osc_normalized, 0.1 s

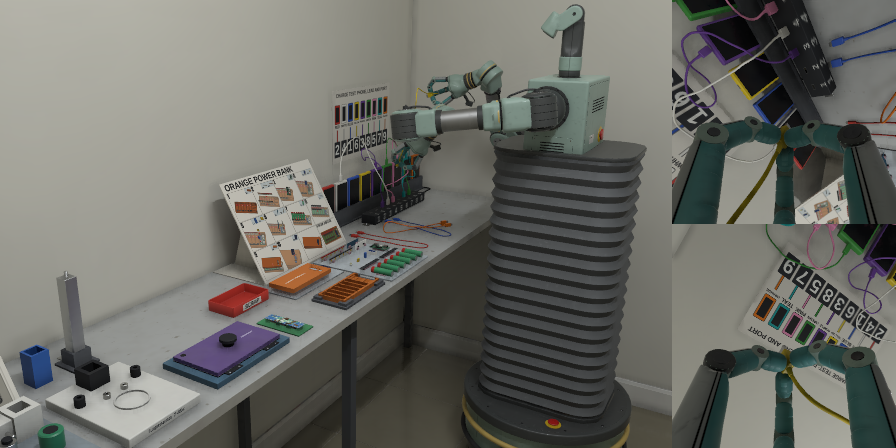R 576 -221 429, 93 1 -36, -3 100 -5, 9, tips 0 -6 133, 13 8 133, -14 8 133. L 563 53 218, 69 0 -73, -73 -1 -69, 7, tips 0 9 131, 12 -6 133, -11 -5 132. Base. Camera -487 2041 679, 53 -80 -29, -84 -55 0

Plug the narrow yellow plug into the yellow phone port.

[0.003, 0.022, -0.133, 0.158, 0.108, -0.081, 0.91, 0.000, 0.000, 0.000, 0.000, 0.000, 0.000, 0.000, 0.000, 0.000, 0.009, 0.005, 0.003, 0.004, 0.016, 0.000, 0.93, 0.000, 0.000, 0.000, 0.000, 0.000, 0.000, 0.000, 0.000, 0.000, 0.000, 0.000, 0.000]
